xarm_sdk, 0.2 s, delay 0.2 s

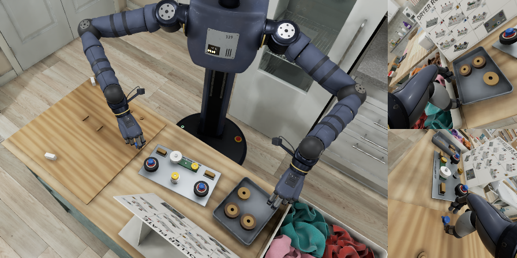R 462 -259 47, 0 0 -100, 66 75 0, 37, tips 15 21 125, 24 73 126, 6 73 125, -10 40 66, -21 39 59. L 598 309 119, 0 0 -100, -95 33 0, 52, tips 15 -13 125, 24 -80 125, 6 -80 125, -10 -40 66, -21 -39 59. Base. Camera 1061 75 1075, -57 -9 -82, -23 97 5
right.set_servo_cartesian([462.0, -258.5, 47.2, 179.8, 0.0, 138.3])
right.set_gripper_position(328)
right.move_thumb(15.1, 21.0, 124.6)
right.move_index(24.0, 73.2, 125.8)
right.move_middle(6.0, 72.8, 125.4)
right.move_ring(-10.0, 40.3, 65.7)
right.move_little(-21.4, 38.6, 59.1)
left.set_servo_cartesian([598.3, 308.7, 118.9, 180.0, -0.1, -109.1])
left.set_gripper_position(462)
left.move_thumb(15.0, -13.3, 124.5)
left.move_index(24.2, -80.5, 125.4)
left.move_middle(6.5, -80.3, 125.3)
left.move_ring(-10.0, -40.2, 65.9)
left.move_little(-21.2, -38.8, 59.5)
base.move(0.0, 0.0, 0.0)

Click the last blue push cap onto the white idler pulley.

right.set_servo_cartesian([462.4, -258.7, 43.4, 179.9, 0.0, 138.2])
right.set_gripper_position(312)
right.move_thumb(15.0, 24.0, 124.6)
right.move_index(24.0, 70.3, 125.8)
right.move_middle(6.0, 70.3, 125.4)
right.move_ring(-10.0, 40.3, 65.9)
right.move_little(-20.4, 38.7, 58.7)
left.set_servo_cartesian([597.9, 309.0, 118.7, 180.0, 0.0, -109.1])
left.set_gripper_position(461)
left.move_thumb(15.0, -12.9, 124.6)
left.move_middle(6.5, -80.2, 125.2)
left.move_ring(-10.1, -40.9, 65.8)
left.move_little(-21.5, -39.5, 58.6)
base.move(0.0, -0.1, 0.0)
